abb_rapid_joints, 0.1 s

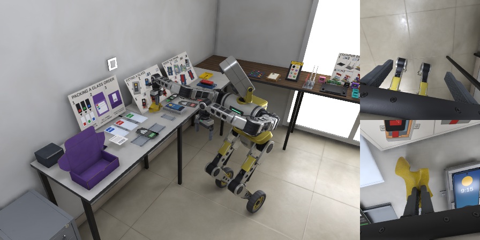R joints 111 8 90 76 69 93 -13, 370 -564 96, -1 0 -100, -95 -31 0, 6. L joints 110 13 -87 90 -70 97 -102, 403 -4 120, 0 0 -100, 0 -100 0, 110. Torso joints 230. Base. Camera 1319 908 1021, -53 -66 -53, -78 62 0
T_ROB_R: MoveAbsJ [110.5,7.5,89.8,76.4,69.3,92.6,-12.6], vmax, fine, tool0;
T_ROB_R: g_MoveTo 6.3;
T_ROB_L: MoveAbsJ [110.1,13.2,-87.3,89.6,-70.3,97.2,-101.9], vmax, fine, tool0;
T_ROB_L: g_MoveTo 110.0;
Set_torso [230.2];
Set_base [0.0,0.0,0.0];

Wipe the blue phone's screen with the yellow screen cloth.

T_ROB_R: MoveAbsJ [108.4,13.2,91.5,64.4,71.2,92.7,-5.7], vmax, fine, tool0;
T_ROB_R: g_MoveTo 5.4;
Set_base [-0.2,0.0,0.0];
